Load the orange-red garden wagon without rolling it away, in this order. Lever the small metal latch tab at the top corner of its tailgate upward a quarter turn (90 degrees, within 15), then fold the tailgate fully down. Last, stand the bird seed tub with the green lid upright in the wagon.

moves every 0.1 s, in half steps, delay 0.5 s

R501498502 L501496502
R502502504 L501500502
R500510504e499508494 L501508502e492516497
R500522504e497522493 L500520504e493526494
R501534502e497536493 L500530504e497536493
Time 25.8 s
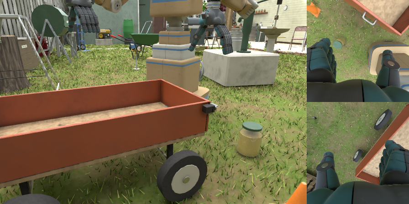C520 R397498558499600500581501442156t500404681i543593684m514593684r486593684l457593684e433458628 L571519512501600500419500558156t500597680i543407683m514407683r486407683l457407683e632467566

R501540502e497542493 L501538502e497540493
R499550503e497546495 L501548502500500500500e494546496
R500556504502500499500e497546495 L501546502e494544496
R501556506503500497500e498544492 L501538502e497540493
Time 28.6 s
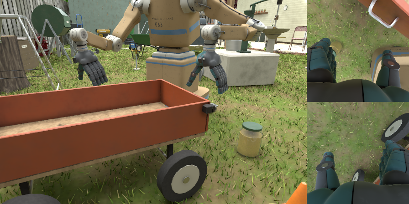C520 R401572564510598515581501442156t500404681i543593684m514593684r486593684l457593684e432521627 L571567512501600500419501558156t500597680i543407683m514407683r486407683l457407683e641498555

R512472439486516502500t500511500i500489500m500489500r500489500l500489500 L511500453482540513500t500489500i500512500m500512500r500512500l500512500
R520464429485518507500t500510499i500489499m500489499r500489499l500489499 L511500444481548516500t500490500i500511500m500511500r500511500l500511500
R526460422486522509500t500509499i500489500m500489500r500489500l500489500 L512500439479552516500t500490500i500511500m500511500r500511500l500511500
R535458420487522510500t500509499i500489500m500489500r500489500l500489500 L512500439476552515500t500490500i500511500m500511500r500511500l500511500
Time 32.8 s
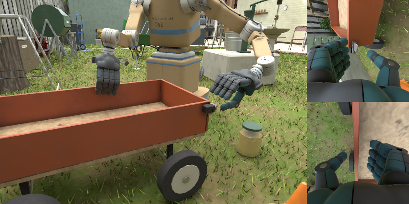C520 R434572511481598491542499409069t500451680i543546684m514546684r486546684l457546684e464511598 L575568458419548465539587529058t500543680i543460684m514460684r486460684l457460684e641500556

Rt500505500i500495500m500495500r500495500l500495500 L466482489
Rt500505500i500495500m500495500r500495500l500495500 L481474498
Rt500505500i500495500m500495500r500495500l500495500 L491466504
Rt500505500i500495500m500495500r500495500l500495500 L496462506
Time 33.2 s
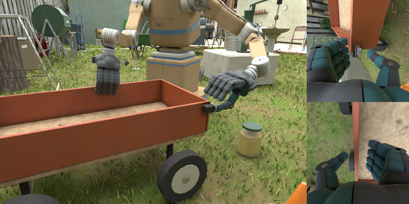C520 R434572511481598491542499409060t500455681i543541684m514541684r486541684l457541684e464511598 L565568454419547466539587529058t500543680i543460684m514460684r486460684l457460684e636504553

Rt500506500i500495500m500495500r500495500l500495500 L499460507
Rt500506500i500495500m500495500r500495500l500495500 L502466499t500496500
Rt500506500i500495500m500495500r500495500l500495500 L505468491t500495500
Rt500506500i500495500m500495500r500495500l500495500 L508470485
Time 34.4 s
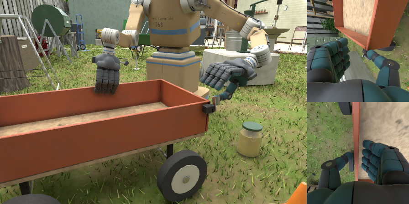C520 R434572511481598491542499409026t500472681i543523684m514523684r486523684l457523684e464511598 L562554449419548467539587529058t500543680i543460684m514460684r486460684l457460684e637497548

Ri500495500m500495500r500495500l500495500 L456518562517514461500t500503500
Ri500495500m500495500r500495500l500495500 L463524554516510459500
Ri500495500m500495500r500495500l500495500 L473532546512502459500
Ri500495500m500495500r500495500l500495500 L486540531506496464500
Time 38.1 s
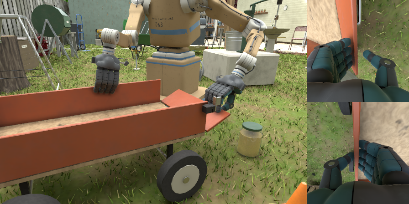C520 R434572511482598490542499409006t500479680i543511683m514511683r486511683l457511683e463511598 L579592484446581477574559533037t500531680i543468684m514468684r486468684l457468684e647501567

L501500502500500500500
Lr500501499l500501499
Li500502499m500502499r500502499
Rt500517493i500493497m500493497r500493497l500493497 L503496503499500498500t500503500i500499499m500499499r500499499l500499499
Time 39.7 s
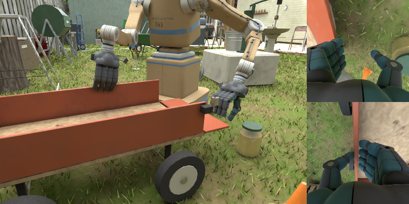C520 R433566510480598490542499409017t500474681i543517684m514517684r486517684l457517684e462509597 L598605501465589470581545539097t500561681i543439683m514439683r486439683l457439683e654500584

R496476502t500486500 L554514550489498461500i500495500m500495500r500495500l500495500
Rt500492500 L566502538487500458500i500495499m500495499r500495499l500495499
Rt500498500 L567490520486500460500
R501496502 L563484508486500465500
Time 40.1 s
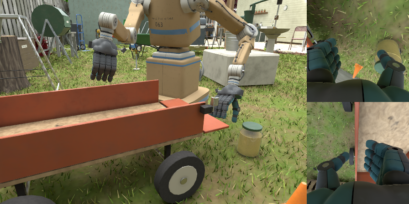C520 R431551509479597489544499410059t500455680i543540684m514540684r486540684l457540684e461506595 L606616516482590461584535542140t500583681i543418684m514418684r486418684l457418684e651507602

R501496502498500501500 L550484499487502473500
L540486495488502479500i500499500m500499500r500499500l500499500
L522490494
L506494499496500495500
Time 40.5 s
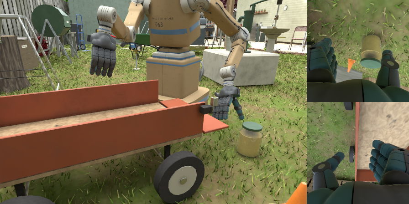C520 R430547509479597489544499410089t500440681i543555684m514555684r486555684l457555684e460505594 L619618525508588453590513541156t500597680i543409684m514409684r486409684l457409684e648510615

L500496500
hold
hold
hold
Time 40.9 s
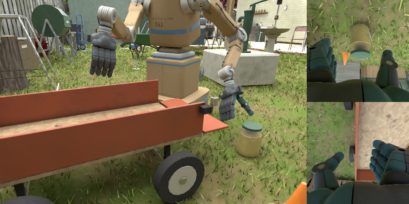C520 R430547509478597488544499410089t500440681i543556684m514556684r486556684l457556684e460505594 L629616525523580445592501540156t500597680i543407683m514407683r486407683l457407683e647511618

L500498500
R499498503
hold
L500496500
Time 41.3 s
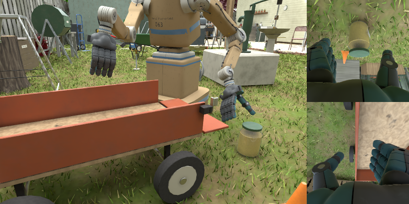C520 R430547509478597488544499410089t500440681i543556684m514556684r486556684l457556684e460505594 L629616525524580444592500540156t500597680i543407683m514407683r486407683l457407683e646511619

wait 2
L508520485t500494500i500506500m500506500r500506500l500506500
L518546467t500489500i500512500m500512500r500512500l500512500
L521562455503500501500t500489499i500512500m500512500r500512500l500512500
L522566452t500491499i500512500m500512500r500512500l500512500
L521564455t500491499i500512500m500512500r500512500l500512500
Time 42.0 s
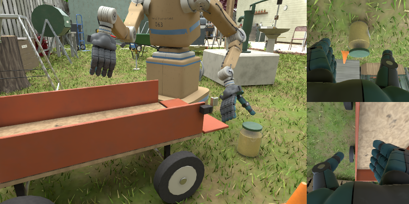C520 R430547509478597488544499410089t500440681i543556684m514556684r486556684l457556684e460505594 L629616525524580444592500540156t500597680i543407683m514407683r486407683l457407683e646511619

L521560459t500490499i500512500m500512500r500512500l500512500
L517548466t500490499i500511500m500511500r500511500l500511500
L511534475t500490500i500512500m500512500r500512500l500512500
L506516489t500489500i500505500m500505500r500505500l500505500
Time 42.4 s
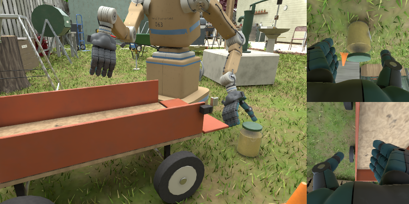C520 R430547509478597488544499410089t500440681i543556684m514556684r486556684l457556684e460505594 L633627517524580445592500540142t500586681i543419684m514419684r486419684l457419684e640519609

Lt500501500i500505500m500500499r500499500l500505500
Lt500496501i500502500m500502500r500502500l500502500
Lt500486501i500506500m500506500r500506500l500506500
Lt500475501i500510500m500510500r500510500l500510500
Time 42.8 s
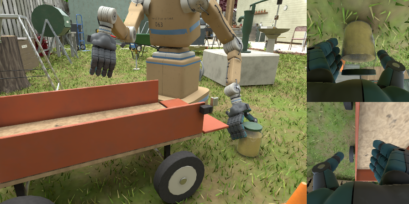C520 R430547509478597488544499410089t500440681i543556684m514556684r486556684l457556684e460506595 L638640508524580445592500540118t500576681i543432684m514432684r486432684l457432684e633526599

Lt500472501i500511501m500511501r500511501l500511501
Lt500472500i500513500m500513500r500513500l500513500
hold
hold
hold
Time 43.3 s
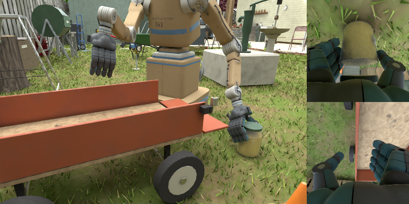C520 R430547509478597488544499410089t500440681i543556684m514556684r486556684l457556684e460506595 L638642507524580445592500540112t500573680i543436683m514436683r486436683l457436683e633526598

L497486497
L498472496
L500454496
L500444500
L498432501
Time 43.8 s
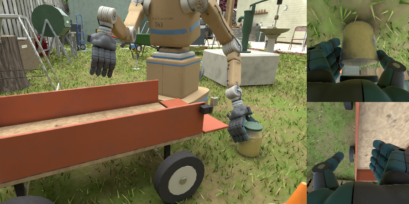C520 R430547509478597488544499410089t500440681i543556684m514556684r486556684l457556684e460506594 L639642507524580445592500540110t500573680i543437683m514437683r486437683l457437683e633526598

L500430500
L500438500
L500448500
L500466500
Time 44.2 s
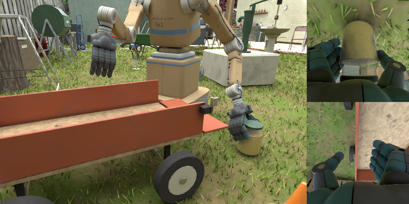C520 R430547508478597488544499410089t500440681i543556684m514556684r486556684l457556684e460506595 L638636507524580446592500540110t500573680i543437683m514437683r486436683l457437683e638522600

hold
hold
hold
hold
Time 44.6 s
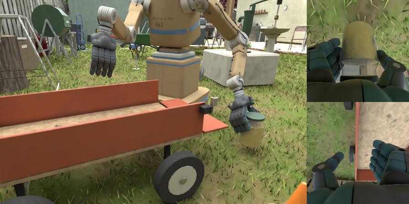C520 R430547509478597488544499410089t500440681i543556684m514556684r486556684l457556684e460506595 L638624507524581446592500540110t500573680i543437683m514437683r486437683l457437683e646514602

hold
L485470500
L468448497
L454430495497502499500
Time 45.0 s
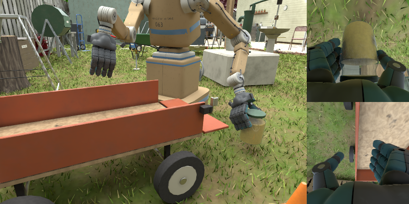C520 R430547509478597488544499410089t500440681i543556684m514556684r486556684l457556684e460506595 L638622507524581446592500540110t500573680i543437683m514437683r486436683l457437683e646513602

L450422497
L445412495500502500500
L442410494500502500500
L438408495
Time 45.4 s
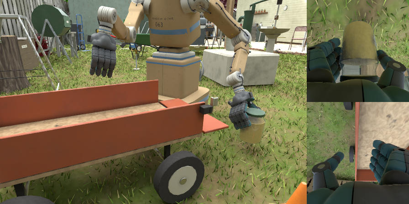C520 R430547509478597488544499410089t500440681i543556684m514556684r486556684l457556684e460506595 L635617506524580445592500540110t500573680i543437683m514437683r486436683l457437683e648511602

L435410493498502501500
L432412492498504501500
L427414490497504499500
L422420490499504498500
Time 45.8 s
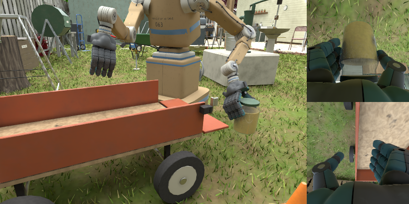C520 R430547509478597488544499410089t500440681i543556684m514556684r486556684l457556684e460506595 L623600505523580445592500539110t500573680i543437683m514437683r486436683l457437683e653504598

L419426487500504500500
L414432485498504501500
L408440483498506501500
L406450482497506499500
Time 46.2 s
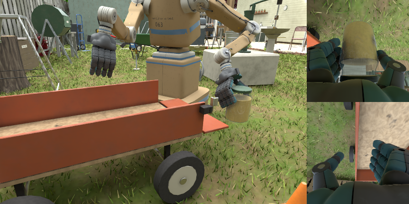C520 R430547509478597488544499410089t500440681i543556684m514556684r486556684l457556684e460506595 L608582504522580444593500537110t500573680i543437683m514437683r486436683l457437683e655500590

L402456479497506499500
L400466478498506501500
L397474477498506501500
L400484478498504501500
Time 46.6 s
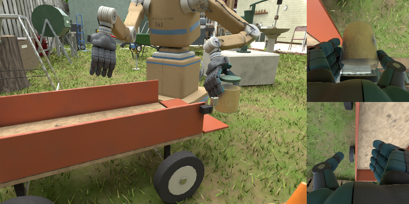C520 R430547509478597488544499410089t500440681i543556684m514556684r486556684l457556684e460506595 L590569501520581444594500533110t500573680i543437683m514437683r486437683l457437683e647509582

L399488476498504501500
L400492478498506501500
L398496479498506501500
L400500478498506501500
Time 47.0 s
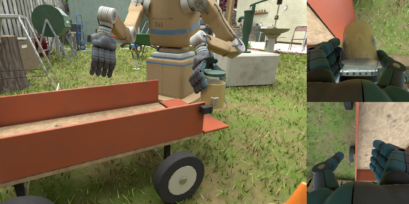C520 R430547509478597488544499410089t500440681i543556684m514556684r486556684l457556684e460506595 L568563496518580443596499529110t500573680i543437683m514437683r486436683l457437683e622531580

L399504476498506501500
L400506478498506501500
L400508480
L405510480496506502500
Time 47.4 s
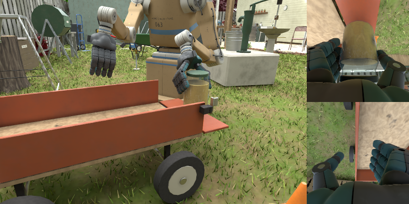C520 R430547509478597488544499410089t500440681i543556684m514556684r486556684l457556684e460506595 L545563490516581443597499526110t500573680i543437683m514437683r486437683l457437683e592542579

L411512484
L426514488499504503500
L439512488499504503500
L455512492499504503500
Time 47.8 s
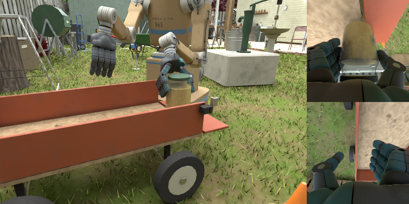C520 R430547508478597488544499410089t500440681i543556684m514556684r486556684l457556684e460506595 L523566484514581443597499523110t500573680i543437683m514437683r486436683l457437683e568543578

L464512494
L474512497496502502500
L481510498
L489510501499502503500
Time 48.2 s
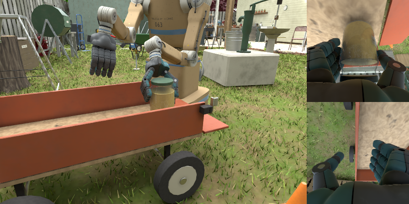C520 R430547508478597488544499410089t500440681i543556684m514556684r486556684l457556684e461506595 L506571481513581442598499520110t500573680i543437683m514437683r486436683l457437683e555540576

L494510501
L499504503500502500500
hold
hold
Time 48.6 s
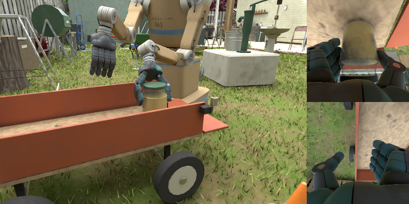C520 R430547509478597488544499410089t500440681i543556684m514556684r486556684l457556684e461506595 L499576480511580441598499518110t500573680i543437683m514437683r486436683l457437683e550539576

hold
L501500502t500478501i500509500m500509500r500509500l500509500
Lt500493501i500503500m500503500r500503500l500503500
L498498501t500501500i500499500m500499500r500499500l500499500
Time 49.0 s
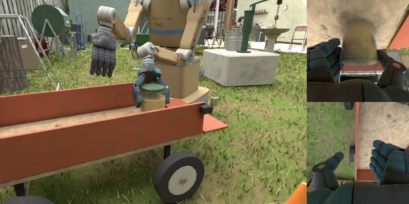C520 R430547509478597488544499410089t500440681i543556684m514556684r486556684l457556684e461506595 L498577479510580441598500517110t500573680i543437683m514437683r486437683l457437683e551539576

L499494503t500501500i500499500m500499500r500499500l500499500
L499484507t500501500i500498500m500498500r500498500l500498500
L498470514t500501500i500497500m500497500r500497500l500497500
L496452520t500504500i500493500m500493500r500492500l500493500
L496442524t500510500i500487500m500487500r500487500l500487500
L495430527t500515500i500488500m500488500r500488500l500488500
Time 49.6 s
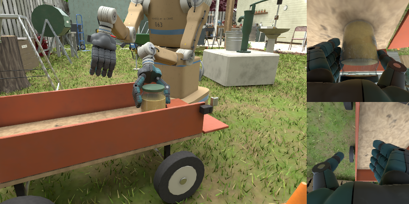C520 R430547509478597488544499410089t500440681i543556684m514556684r486556684l457556684e461506594 L499577479510580441598500517114t500576679i543436683m514436683r486435683l457436683e551539575

L496418529499498498500t500517501i500482500m500482500r500482500l500482500
L495410527i500483500m500483500r500483500l500483500
L496406524i500488500m500488500r500488500l500488500
L497410521i500494500m500494500r500494500l500494500
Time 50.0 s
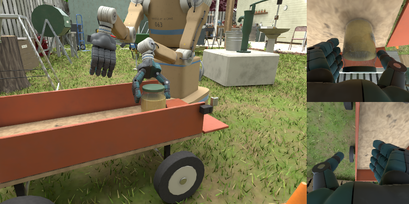C520 R430547509478597488544499410089t500440681i543556684m514556684r486556684l457556684e460506594 L498569483510580441599500517125t500579679i543428683m514428683r486428683l457428683e549539578

L498418519
L499428516
L500444513
L499466507
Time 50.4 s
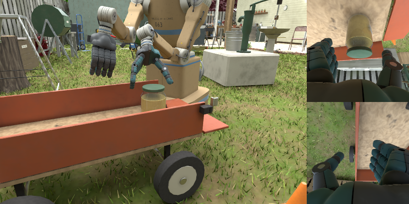C520 R430547509478597488544499410089t500440681i543556684m514556684r486556684l457556684e461506594 L497550489510580441599500517156t500596680i543408683m514408683r486408683l457408683e542537579

hold
hold
hold
hold
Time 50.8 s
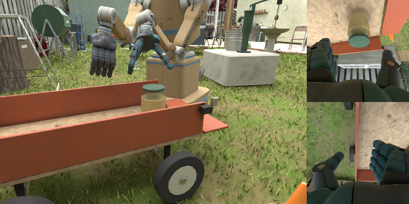C520 R430547509478597488544499410089t500440681i543556684m514556684r486556684l457556684e461506594 L496535492510580441599500517156t500597680i543406683m514406683r486406683l457406683e536534577

hold
hold
hold
hold
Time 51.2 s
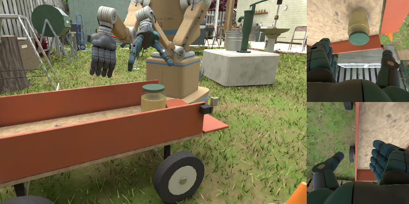C520 R430547509478597488544499410089t500440681i543556684m514556684r486556684l457556684e461506594 L496534492511580441598500518156t500597680i543406684m514406684r486406684l457406684e536533576

hold
hold
hold
hold
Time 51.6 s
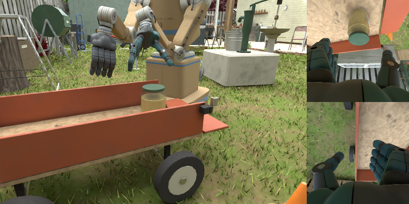C520 R430547509478597488544499410089t500440681i543556684m514556684r486556684l457556684e461506594 L496534492511580441598500518156t500596680i543406684m514406684r486406684l457406684e536533576

hold
hold
hold
hold
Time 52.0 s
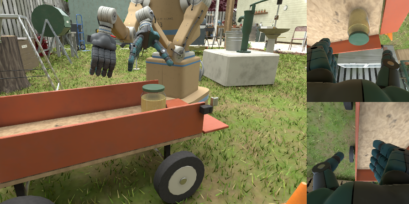C520 R430547509478597488544499410089t500440681i543556684m514556684r486556684l457556684e461506594 L496534492511580441598500518156t500596680i543406684m514406684r486406684l457406684e536533576

done
